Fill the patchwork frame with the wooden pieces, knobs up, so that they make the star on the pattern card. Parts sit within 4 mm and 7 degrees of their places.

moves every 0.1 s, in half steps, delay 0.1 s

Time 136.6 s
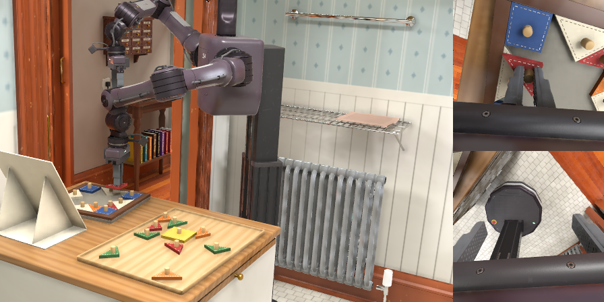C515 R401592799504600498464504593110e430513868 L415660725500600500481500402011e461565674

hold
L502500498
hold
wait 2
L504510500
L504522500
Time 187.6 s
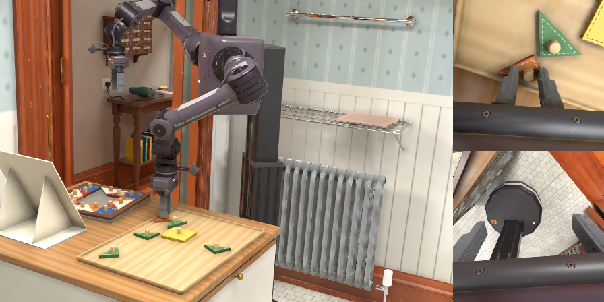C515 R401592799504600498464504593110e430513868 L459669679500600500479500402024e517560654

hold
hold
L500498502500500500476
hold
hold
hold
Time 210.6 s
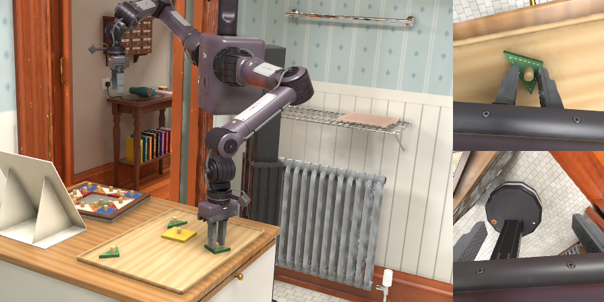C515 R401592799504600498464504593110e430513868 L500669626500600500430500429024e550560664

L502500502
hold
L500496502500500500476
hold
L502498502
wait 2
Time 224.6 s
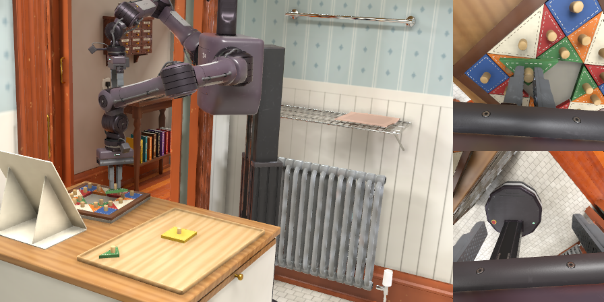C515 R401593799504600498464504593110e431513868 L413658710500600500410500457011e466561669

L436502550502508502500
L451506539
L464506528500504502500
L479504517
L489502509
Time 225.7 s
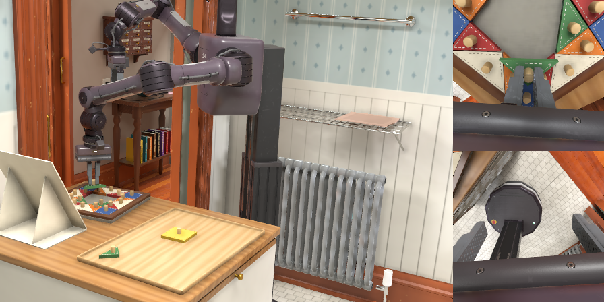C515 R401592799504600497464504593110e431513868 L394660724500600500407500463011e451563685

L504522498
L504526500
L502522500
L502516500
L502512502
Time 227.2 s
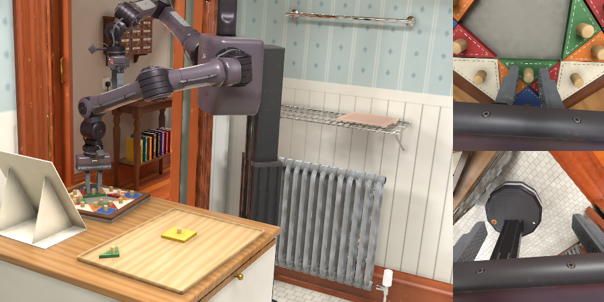C515 R401592799504600497464504593110e431513868 L394668724500600500407500463024e450568687

hold
hold
hold
L502498498
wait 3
L504486498
L504472498
L504462494e502474494
L509460489e507474488
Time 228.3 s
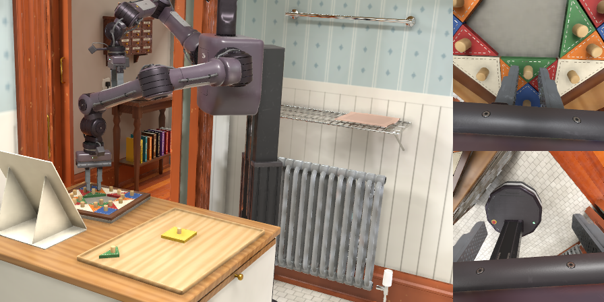C515 R401592799505600497464504593110e431513868 L394664724500600500407500463024e451566686

L516474471500502500500
L523492451
L531498432
L538498418500502500500
L542498409
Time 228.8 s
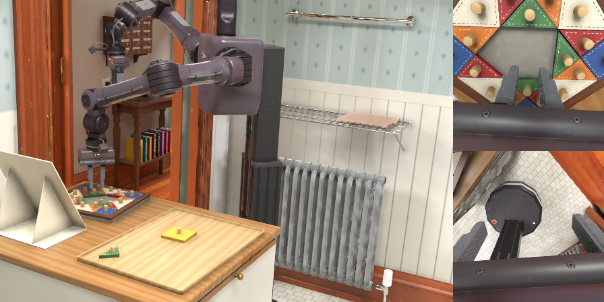C515 R401593799505600497464504593110e431513868 L400660711500600500407500464024e457562677

L543498403500502500500e557488452
L541498401500502500500e553490457
L539496402500502500500e553492463
L537498402500502500500e548492469
L537498402500502500500
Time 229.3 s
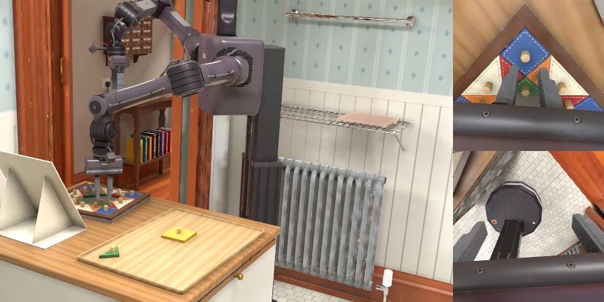C515 R401592799504600498464504593110e431513868 L410660687499600500406500466024e474559664

L535498402500502500500
L533498400498502500500
L531498400498502500500
L531496400500502500500
L529496400500502500500
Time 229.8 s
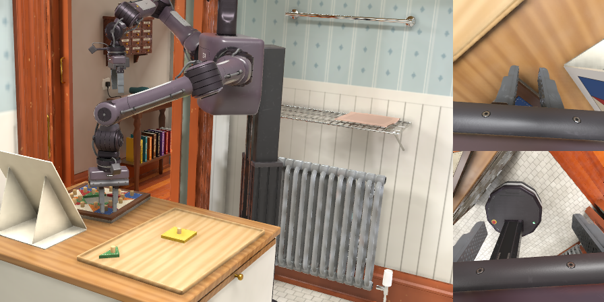C515 R402592799504600498464504593110e430513868 L419660659500600500405500468024e487558658

L529498398498502500500e504496496
L529498396498502500500
L525496395500504500500
L525502403
L522506415
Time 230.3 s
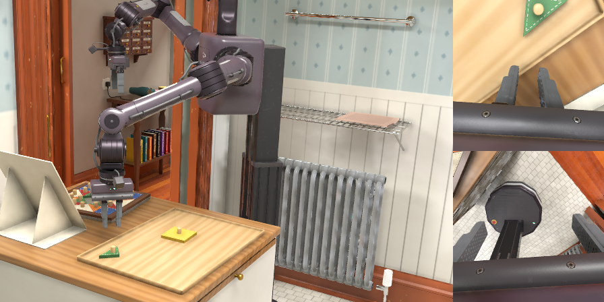C515 R402592799504600498464504593110e430513868 L427660627500600501404500470024e489558657

L517510433
L513512451498502500500
L508510470
L505506484
hold
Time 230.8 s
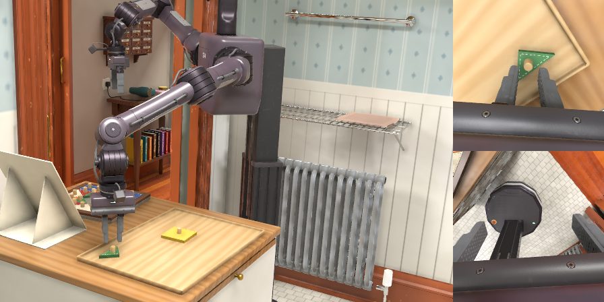C515 R401592799504600498464504593110e430513868 L431663613500600501404500471024e482563660

hold
hold
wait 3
L504498506
hold
hold
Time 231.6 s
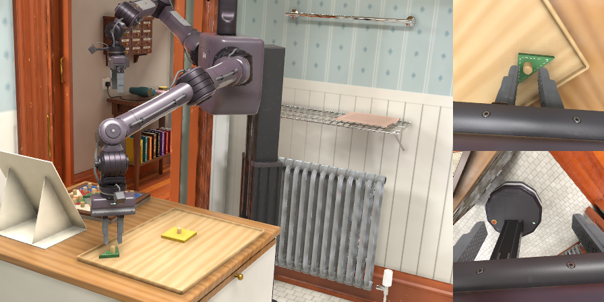C515 R401592799504600498464504593110e430513868 L431664612500600500404500471024e481564660

L502496504
hold
L502504504
L502516504
L502522504
L504520504
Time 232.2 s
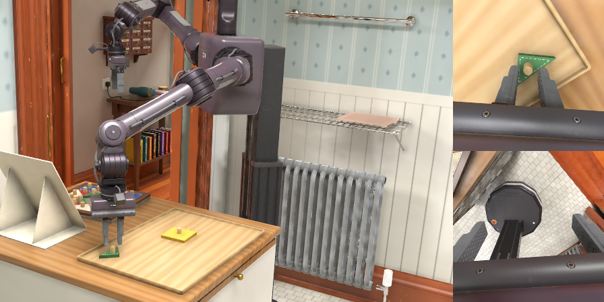C515 R401592799504600498464504593110e430513868 L431665612500600500404500471024e480565661

L502514504
L502506504
L504500504
hold
L504498502
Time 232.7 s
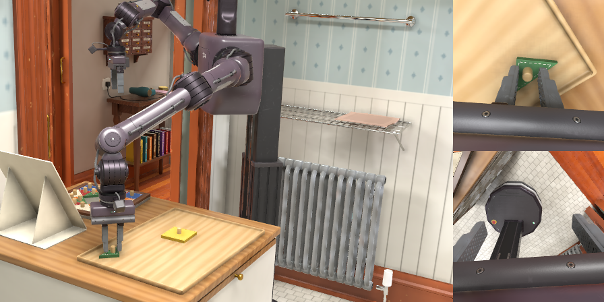C515 R401592799504600498464504593110e430513868 L431669612500600500404500471024e479567662

hold
L502498504500500500476
hold
hold
hold
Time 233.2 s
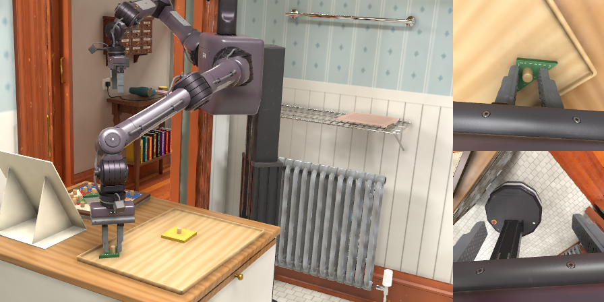C515 R401592799504600498464504593110e430513868 L431669612500600500404500471024e479568662

hold
hold
hold
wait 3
L504482504
L504464504
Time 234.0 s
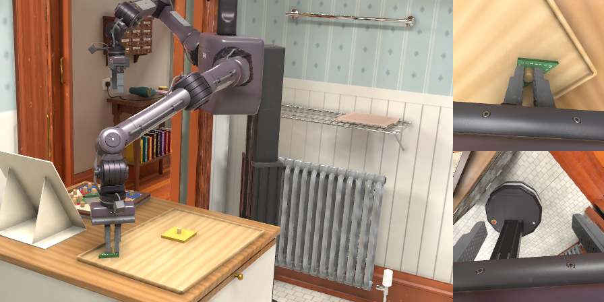C515 R401592799504600498464504593110e430513868 L431669612500600500404500471011e479568662

L501450508
L501448520500496500500
L498458536500490500500
L494474554500486500500e523476490
L489488573500482500500
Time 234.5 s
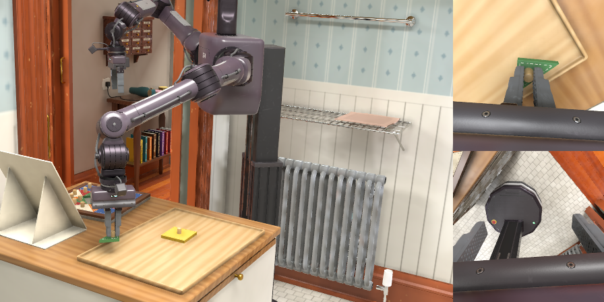C515 R402592799504600498464504593110e430513868 L430659616500600500405500468011e486560658

L486496589500478500500
L485498601500476500500
L485498609500474500500
L484498611500472500500
L485500609502472500500
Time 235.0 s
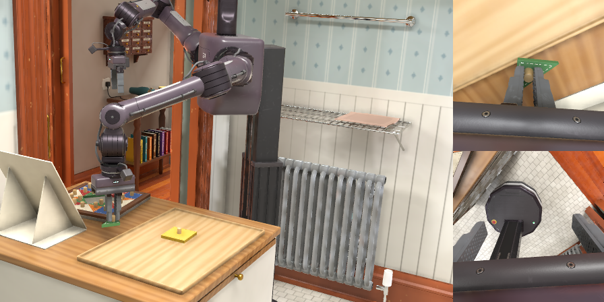C515 R401592799505600498464504593110e430513868 L426657637500600499413500451011e493558656

L485500609502472500500e478500506
L482498611500472500500
L483498609500472500500
L485500609502472500500
L485498609502472500500
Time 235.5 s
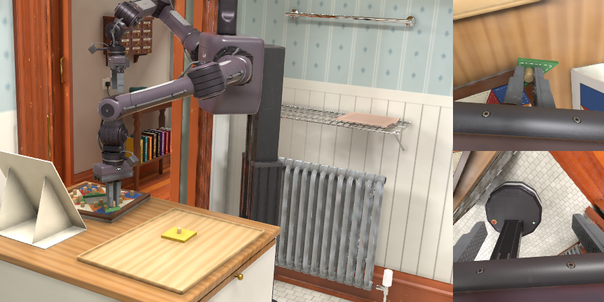C515 R401592799504600498464504593110e430512868 L421658670500600499431499428011e488559658

L485498609500474500500e444508524
L485500609500474500500e438504530
L485500607500472500500
L485500599500474500500
L486502587502478500500
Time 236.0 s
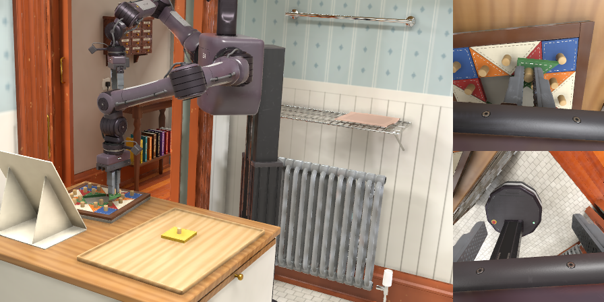C515 R401593799505600498464504593110e430513868 L416658700500600499452499412011e474561664

L491506568502482500500
L495506550500488500500
L496506532500492500500
L499504518
L502500506500498502500
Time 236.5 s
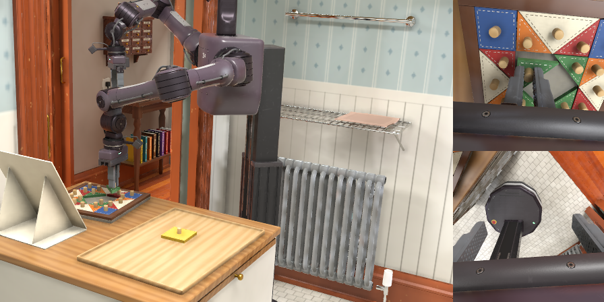C515 R401592799504600498464504593110e430513868 L412660717501600500466500406011e464565671

L502498502
hold
hold
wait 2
L502500498
L502500496
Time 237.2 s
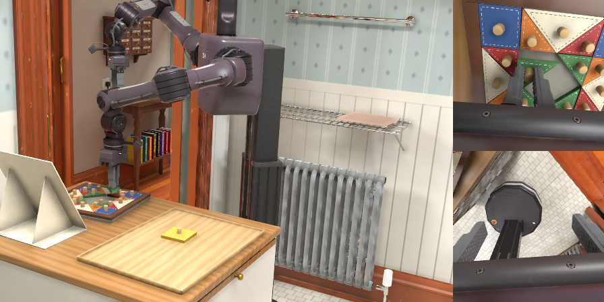C515 R401592799504600498464504593110e431513868 L412660718500600500466500406011e464565671

hold
hold
hold
L502512500
L502524500
L502526500
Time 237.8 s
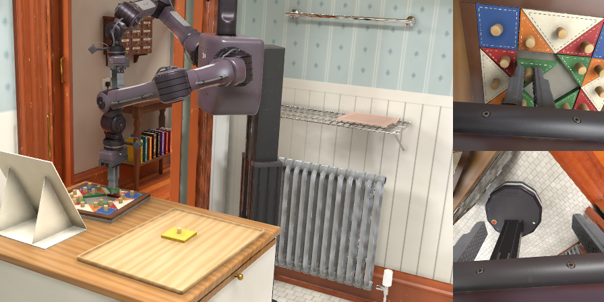C515 R401592799504600498464504593110e431513868 L412661717500600500466500406011e464566671

L502520500
L502514500
L502512500
L506510502
L508506503
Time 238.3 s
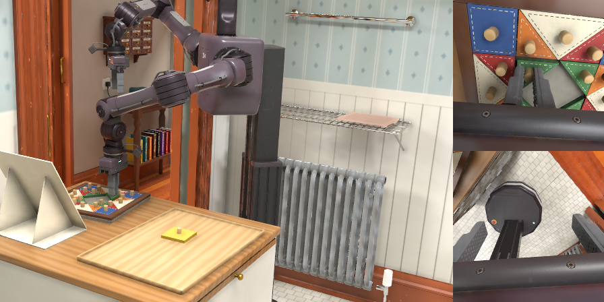C515 R401592799504600498464504593110e431513868 L412666717500600500466500406011e463569672

L506502502
L502502500500498500513
hold
hold
hold
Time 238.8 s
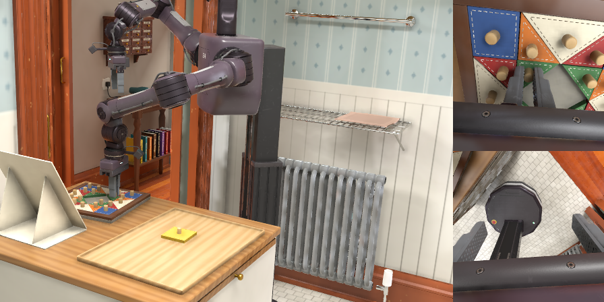C515 R401592799504600498464504593110e431513868 L413668717500600500467500406011e464570672

hold
hold
hold
hold
L502484500e496488502
L502470500e498480498
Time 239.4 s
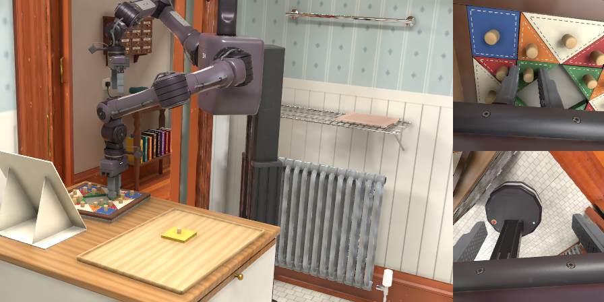C515 R401592799504600498464504593110e431513868 L413668717500600500467500406024e464570672

L506462496
L513462491
L522474477
L532490464
L546498447
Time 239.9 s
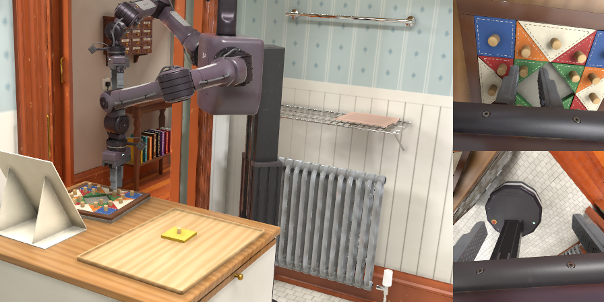C515 R401592799505600497464504593110e431513868 L415660715500600500467500406024e467565669

L556498436
L567498426
L569500423500502500500e585486462
L569500423
L569498423
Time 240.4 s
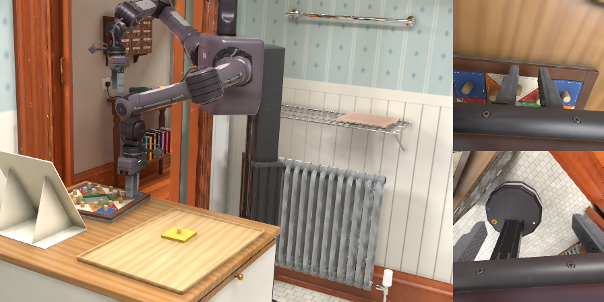C515 R401592799505600498464504593110e430513868 L431660697500600500467500406024e487563658

L569498423
L569498423
L567498422
L569498424
L569498424
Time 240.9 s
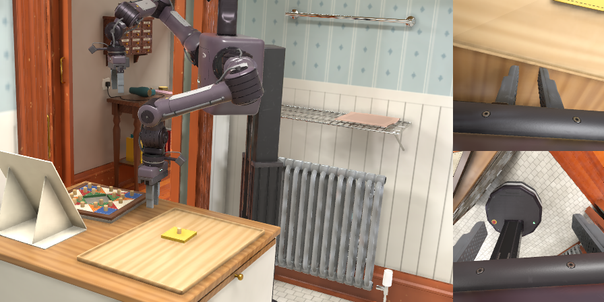C515 R402592799504600498464504593110e430513868 L452660673499600500466500406024e514561654

L567498424
L563502430
L554506440
L543510453
L532514466
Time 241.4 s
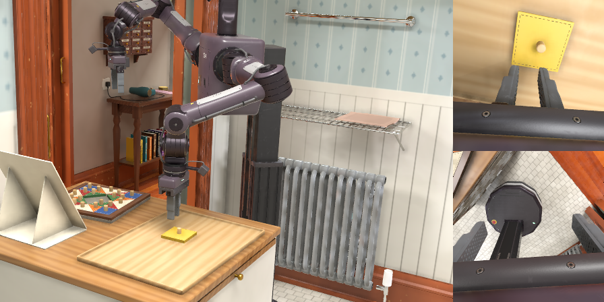C515 R402592799504600498464504593110e430513868 L468661654499600500466500406024e534559657

L520512477
L513508489
hold
hold
hold
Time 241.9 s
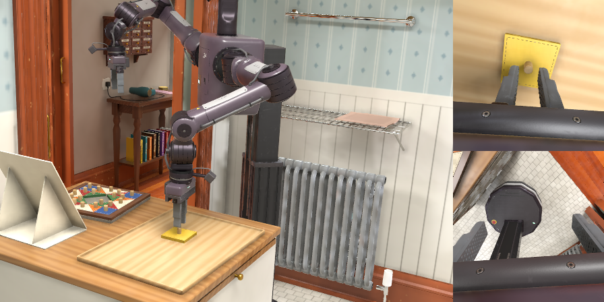C515 R401592799504600498464504593110e430513868 L472663649500600500466500406024e537558658

hold
hold
L500498502
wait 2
L502510504
L500522504
L502524502
L502518502
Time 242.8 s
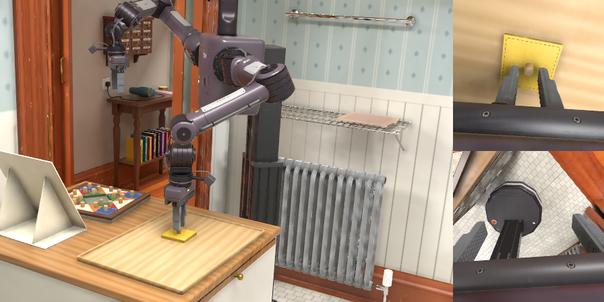C515 R402592799504600498464504593110e430513868 L472667649500600500466500406024e536559658

L502512502
L502506502
hold
hold
L500498502500502500476
hold
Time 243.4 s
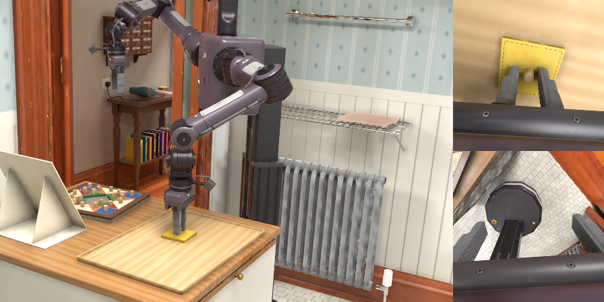C515 R402592799504600498464504593110e430513868 L472669649500600500466500406024e534559657

L502498502500500500500
L502498502
hold
hold
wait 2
L502482502
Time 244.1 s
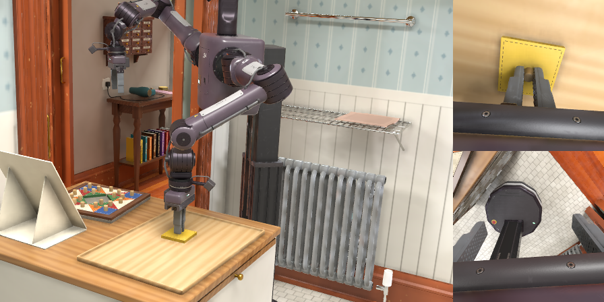C515 R401592799504600498464504593110e430513868 L472669649500600500466500406011e534559657

L500466504
L498452506
L493448510500502500500
L481460521500506500500
L466476532500510500500
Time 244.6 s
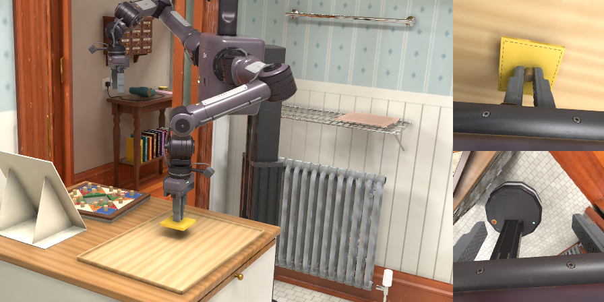C515 R402592799504600498464504593110e430513868 L471659651499600500465500406011e537558658

L451488545500514498500
L440496556500516498500
L434500562500520500500
L431498566500520500500e417506486
L429498567500520500500e410500490
